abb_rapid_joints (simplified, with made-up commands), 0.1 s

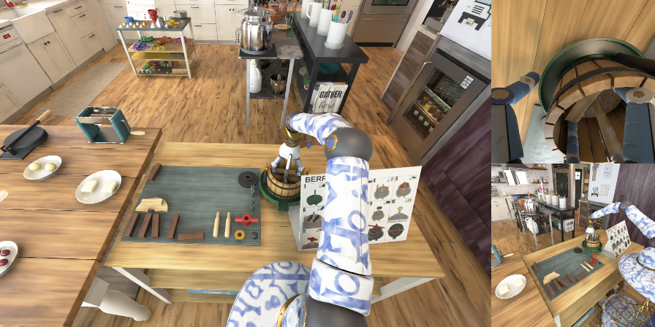R joints 15 59 25 67 -25 61 -159, 642 -17 88, -3 0 -100, -99 15 3, 101, tips 0 -65 147, 47 26 147, -49 27 146. Torso joints 572. Base. Camera 20 153 795, 68 1 -74, 2 -100 0
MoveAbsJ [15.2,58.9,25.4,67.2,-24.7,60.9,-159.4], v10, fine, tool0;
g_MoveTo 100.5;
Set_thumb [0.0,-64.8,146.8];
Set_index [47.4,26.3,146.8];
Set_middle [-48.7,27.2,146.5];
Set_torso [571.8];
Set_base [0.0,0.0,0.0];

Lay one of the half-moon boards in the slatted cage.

MoveAbsJ [15.2,59.2,25.1,68.1,-25.0,59.4,-159.0], v60, fine, tool0;
g_MoveTo 85.5;
Set_thumb [0.0,-64.7,146.8];
Set_index [25.2,24.4,144.5];
Set_middle [-25.5,24.4,144.4];
Set_base [0.0,-0.1,0.0];
